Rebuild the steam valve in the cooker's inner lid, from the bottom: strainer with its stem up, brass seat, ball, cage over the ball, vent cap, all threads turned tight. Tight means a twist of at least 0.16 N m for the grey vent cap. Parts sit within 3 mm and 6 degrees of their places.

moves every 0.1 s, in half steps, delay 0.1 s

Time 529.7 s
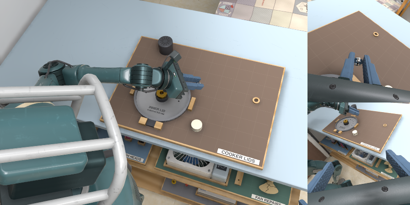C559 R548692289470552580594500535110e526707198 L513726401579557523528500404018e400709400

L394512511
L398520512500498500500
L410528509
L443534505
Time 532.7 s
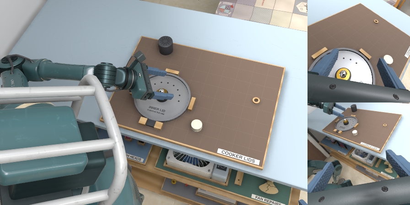C559 R548692289470552580594500535110e526707198 L490722398580557519524500403083e375697399

L567504425500520502500
L565526429500520502500
L558546436500518502500
L542564455500514502500
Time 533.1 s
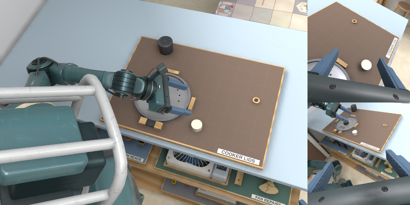C559 R548692289471552580594500535110e526707198 L507723380580560506507500400083e394706401

L526574471500508502500
L512564485
L503548494
L500526500
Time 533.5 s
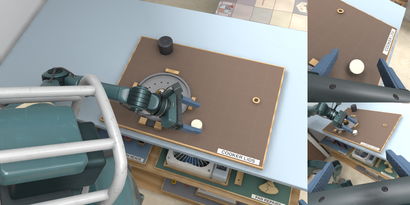C559 R548692289470552580594500535110e526707198 L514736373579561500500500400083e400715397

L500510502
hold
hold
hold
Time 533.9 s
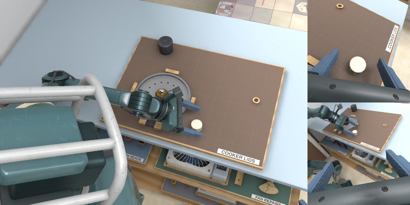C559 R548692289470552580594500535110e526707198 L514741373579561500500500400083e399716396

L498516498500500500460e496498502
L498530496500502500460e494504497
L500522498498502500460
L500508500498500500461
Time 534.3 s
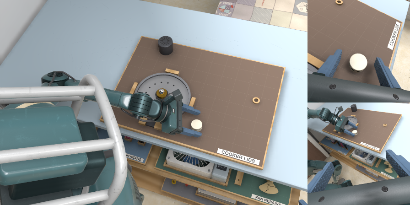C559 R548692289470552580594500535110e526707198 L514745372579561499499500400065e399716396

hold
hold
hold
hold
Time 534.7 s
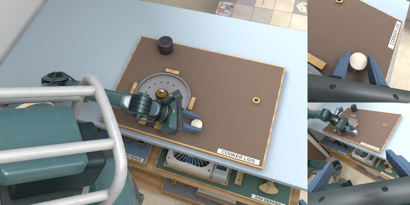C559 R548692289470552580594500535110e526707198 L514745373579561499499500400036e399717395

L500474500
L498444504502498500500
L486422516502494500500
L472414531500490500500
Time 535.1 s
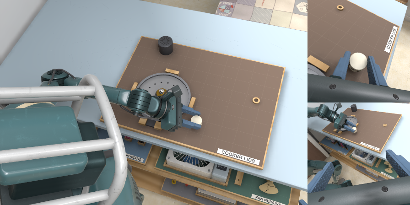C559 R548692289470552580594500535110e526707198 L513737373579561501500500400035e399715397

L453430553500482500500e457452523
L437454571500476500500
L428478582500474500500
L427496584500472500500
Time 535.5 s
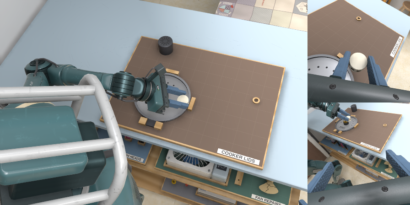C559 R548692289470552580594500535110e526707198 L501723386578561512515500401035e390705401

L430512580500472500500
L435524573500476500500
L458534547500484500500
L484536518
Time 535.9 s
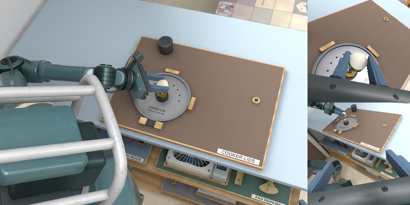C559 R548692289470552580594500535110e526707198 L486727403575561527534500406035e372697398

L495526505
L498512502500498500500
L500504500
hold
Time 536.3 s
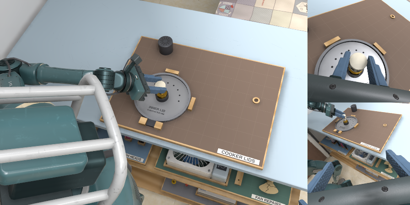C559 R548692289470552580594500535110e526707198 L485731404574561528536500407035e369697396

hold
hold
L502514498e502500502
L502526498
L500524500
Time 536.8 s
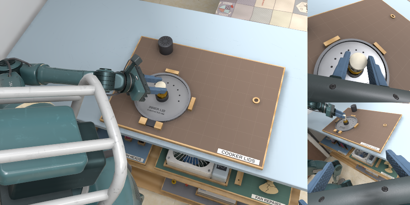C559 R548692289470552580594500535110e526707198 L485733404574561528536500407035e370697396

L500518500
L500512498
L500508500
hold
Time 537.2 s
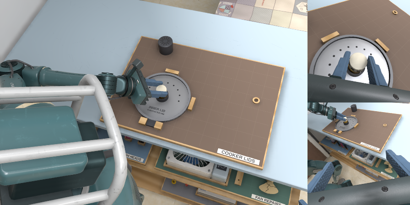C559 R548692289470552580594500535110e526707198 L485737404574561528536500407035e370699396

hold
hold
L500502500500500502540
L500502500500500502540
L500498502500500500540
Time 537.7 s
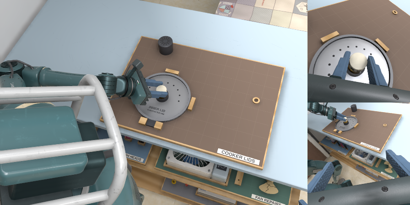C559 R548692289470552580594500535110e526707198 L485737403574561528536500407039e370699396

L500494502500500500540
L500492500500500500540
L500488500500500500536
L500468504500500502500
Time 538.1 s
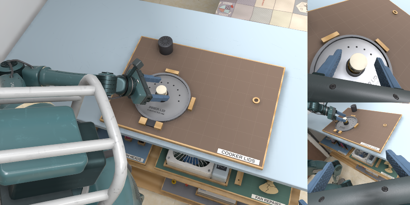C559 R548692289470552580594500535110e526707198 L485737404574561528536500407075e370699396

L501446512499498506500
L501440540494492517500
L504442571488486529500
L505460591483480538500
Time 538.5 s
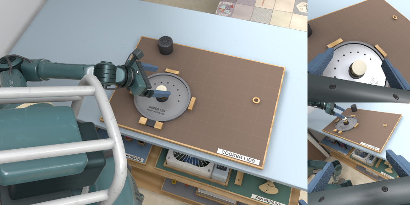C559 R548692289470552580594500535110e526707198 L485728406571564529537500407102e372695399

L504480601479478544500
L504496603476478546500
L504504601474478545500
L503510593475478539500
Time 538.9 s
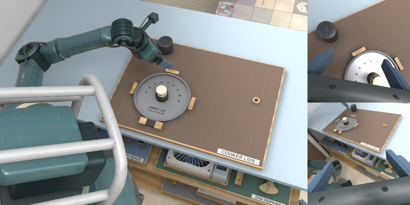C559 R548692289471552580594500535110e526707198 L486721429541588525552500415102e391692407

L502516583478480534500
L501522575480482530500
L503532563483486526500
L502540553485488520500
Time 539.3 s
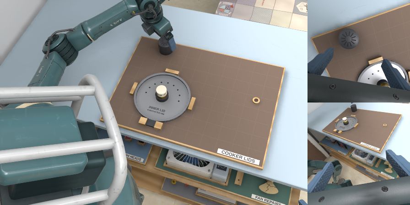C559 R548692289471552580594500535110e526707198 L486722445517598512563499422102e413687409

L501544544490490517500
L499548528495494511500
L498544514499496506500
L497530508
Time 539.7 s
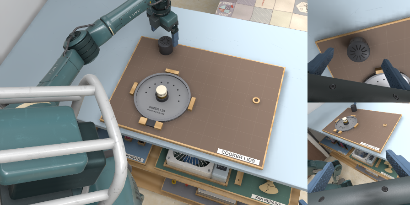C559 R548692289471552580594500535110e526707198 L487732456501600500569499428102e429684407

L498514504
hold
hold
hold
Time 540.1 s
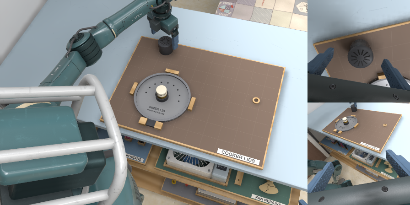C559 R548692289470552580594500535110e526707198 L486736457500600501570500428102e430685406

L502520496500500500460
L505536493500500500460
L503526494500500500460
L500508498500500500460
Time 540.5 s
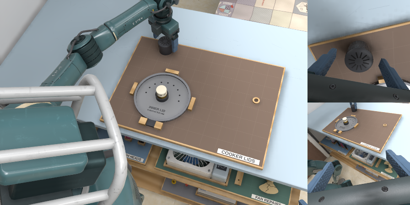C559 R548692289470552580594500535110e526707198 L487740456500600500570500428086e431687406

L500500502500500500460
L500500500500500500460
L500500500500500500460
L500500500500500500460
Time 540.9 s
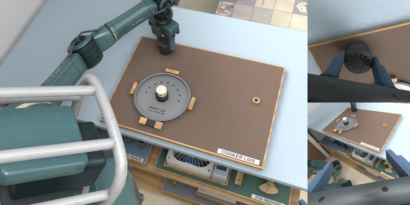C559 R548692289470552580594500535110e526707198 L487741456500600501570500428055e431687406

L500496500500500500490
L500478500500500500490
L498456498500498500490
L499434488500492500500
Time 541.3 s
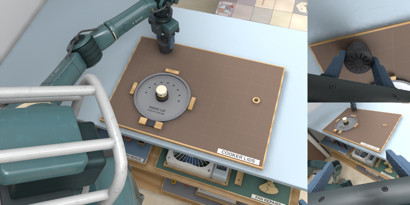C559 R548692289470552580594500535110e526707198 L487739456500600500570500428054e430687406

L497420471500486500500
L496424449500474500500
L492440429498462500500
L492462416498456500500e455502509
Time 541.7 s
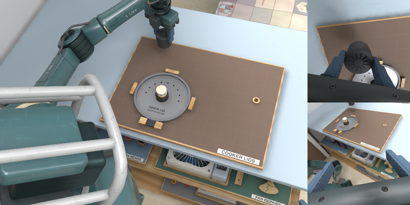C559 R548692289470552580594500535110e526707198 L486722447500600501580500440054e425683408

L491478406498452500500e450490510
L491492404498450500500e454478511
L492500402498448500500e465478508
L492506402496448500500e475494503
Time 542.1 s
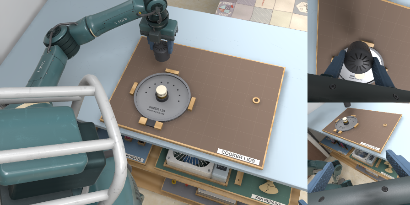C559 R548692289470552580594500535110e526707198 L485717430501600502595500468054e414681410

L492512402496448500500e486506500
L490522412498454502500
L493530423498460502500
L496536451498474500500
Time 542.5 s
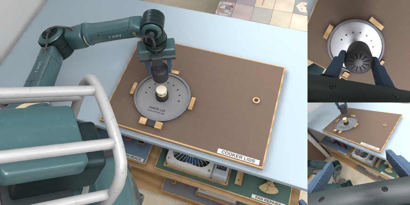C559 R548692289470552580594500535110e526707198 L483720407500600501600500509054e410681411

L498536480
L500524496
L502510500
hold
